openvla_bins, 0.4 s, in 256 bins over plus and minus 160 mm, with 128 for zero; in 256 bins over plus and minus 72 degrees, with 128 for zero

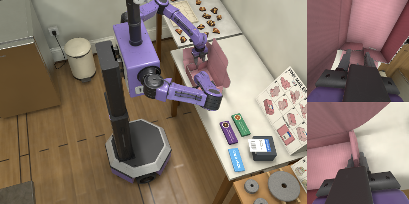R 381 -56 1996, 47 39 79, 29 78 -55, 14. L 309 -273 2084, 12 55 83, -93 36 -10, 43. Base. Camera 1626, -1 -58 -82

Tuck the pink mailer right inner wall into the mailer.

127 129 129 128 128 128 24 128 128 128 128 128 128 122 128 128 128
